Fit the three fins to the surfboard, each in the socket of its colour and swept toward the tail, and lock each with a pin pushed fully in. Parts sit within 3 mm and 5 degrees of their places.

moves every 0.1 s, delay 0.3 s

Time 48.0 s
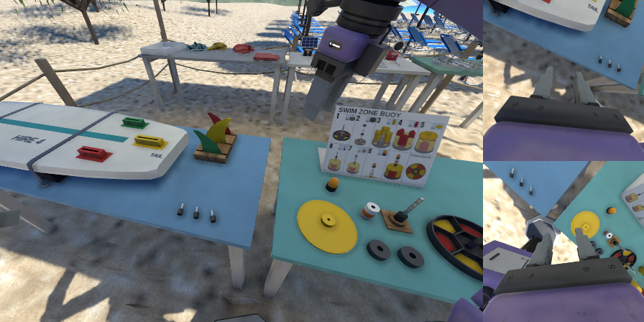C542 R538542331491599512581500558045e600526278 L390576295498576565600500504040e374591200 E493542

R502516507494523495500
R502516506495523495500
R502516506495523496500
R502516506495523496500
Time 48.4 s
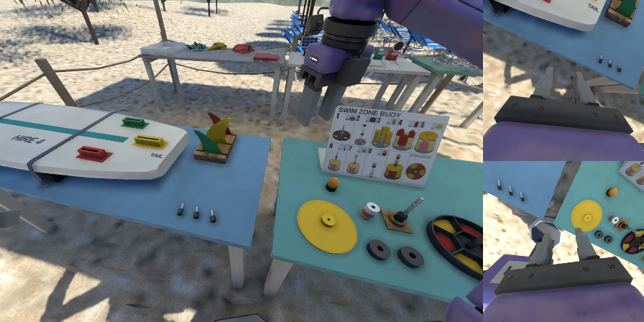C542 R539548334499600507594498535045e597526280 L390575295498576565600500504040e374590200 E493542

R502516507495523495500
R502516507495523495500
R503516506497523495500
R504515505499522494500
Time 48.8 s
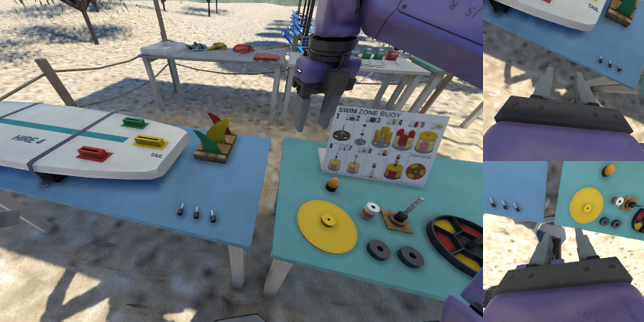C542 R539553336504600501599495512045e595526282 L390575295498576565600500504040e374590201 E493542

R507514504502522493500
R508513504503521492500
R509512503505521492500
R510511503506521492500
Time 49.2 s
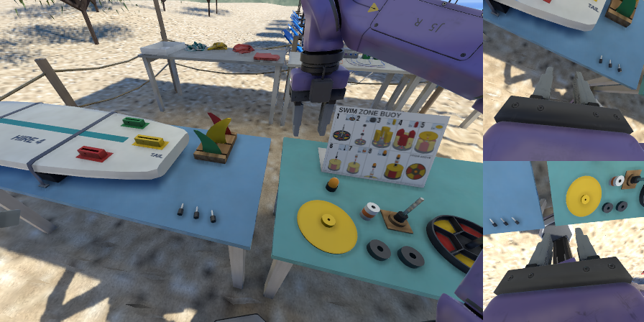C542 R540559338511599494598488482045e593526285 L390575295498576565600500504040e374590200 E493542

R511511503507521491500
R511511503507521491500
R511511503507521491500
R510511502507521491500
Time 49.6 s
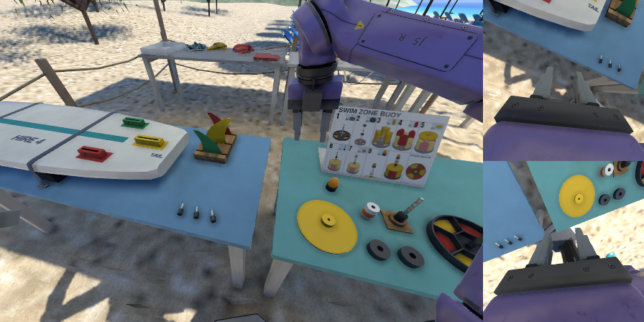C542 R544563339519598496589481458045e593527285 L390576295498576565600500504040e374590200 E493542

R510511502506521491500
R510512502506521491500
R510511502506521491500
R510511502507521491500
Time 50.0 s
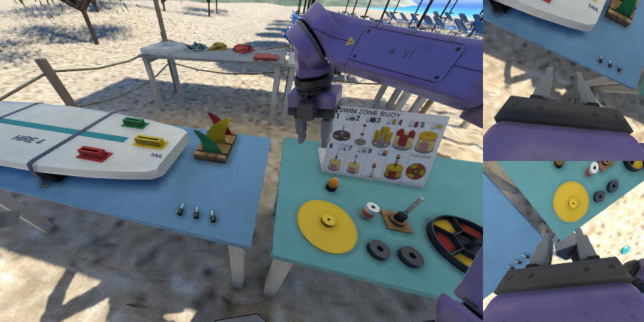C542 R547567340529596498573477435045e593527285 L390575295498576565600500504040e374590200 E493542

R511511502507521491500
R511511502507521491500
R511511502506521491500
R510511502506522491500
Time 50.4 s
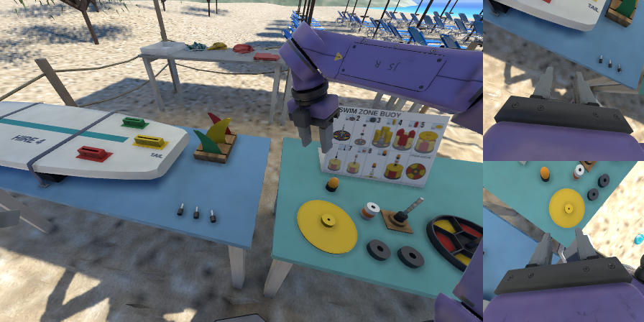C542 R550570341537593497554475420045e592527286 L390575295498576565600500504040e374590200 E493542

R509511501506522491500
R509511501506520492500
R507507500505514494500
R504504500
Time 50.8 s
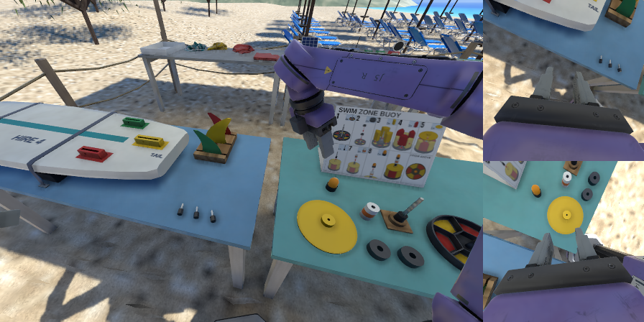C542 R554574341545589493530478407045e590527288 L390575295498576565600500504040e374590200 E493542

hold
hold
hold
R503504501502507497500 L500501500499499500500
